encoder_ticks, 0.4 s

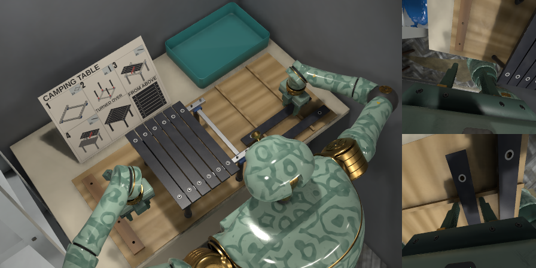R joints 45 73 -52 100 -134 96 86, 421 -441 38, 0 1 -100, -100 1 0, 46. L joints 129 66 -108 132 -108 109 28, 353 268 259, 0 -1 -100, -2 -100 1, 50. Torso joints 325. Base. Camera -177 406 1557, 41 -29 -86, -62 -78 -3
2564,2873,1453,3187,521,3136,3025,46,3520,2799,819,3549,817,3291,2363,50,325,0,0,2048

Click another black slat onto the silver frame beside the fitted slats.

2565,2875,1453,3189,521,3137,3024,21,3520,2798,819,3548,817,3291,2363,50,325,0,0,2048
